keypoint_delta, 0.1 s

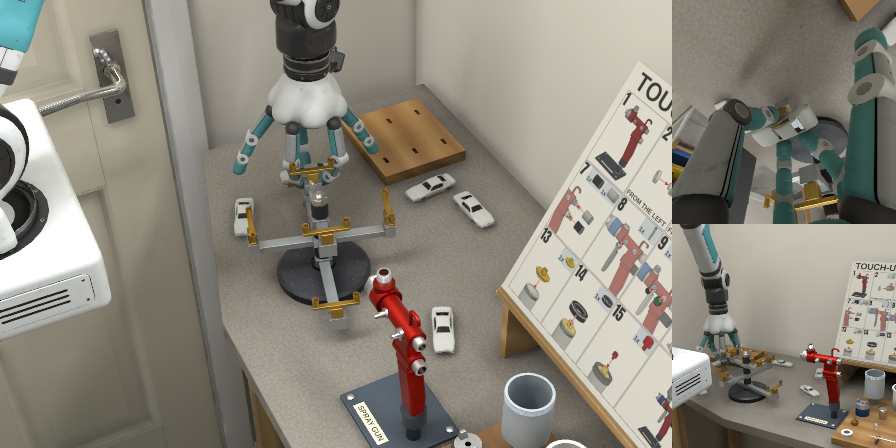R -80 947 1191, -5 99 -10, 24 -9 -97, 30, tips 0 -22 147, 98 -32 141, 14 20 146, -13 18 147, -89 -29 146. Base. Camera 1030, -3 66 75, 100 4 0

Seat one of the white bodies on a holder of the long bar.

R501495500497501508501499493t500495500i500500501m503504500r496504500l499500499 B500500500
